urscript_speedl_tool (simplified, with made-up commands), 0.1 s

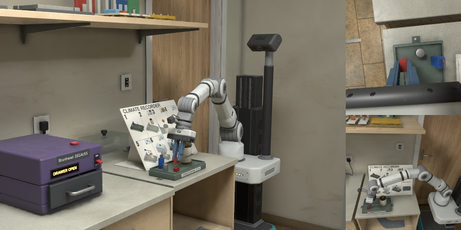R 19 472 1864, -19 95 -26, -81 -1 58, 14. Camera 555, 0 15 99, 100 0 0

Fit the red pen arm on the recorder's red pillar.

speedl(in_tool([-0.015, 0.011, 0.019, 0.02, 0.04, 0.01]), a=5)
rq_move(234)
